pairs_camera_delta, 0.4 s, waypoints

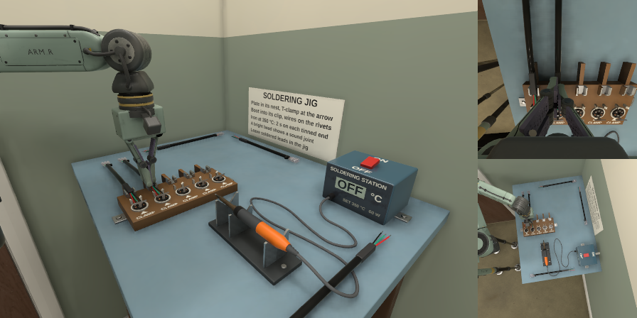R -195 36 531, 1 92 39, 79 -24 57, 0. Base. Camera 283, 0 -92 -38

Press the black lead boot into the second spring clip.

position x=+5 y=-18 z=-7 rotation rx=+0.0 ry=+4.0 rz=+1.8 grip=+15 | base forward=+0 left=+0 turn_left=+0.0
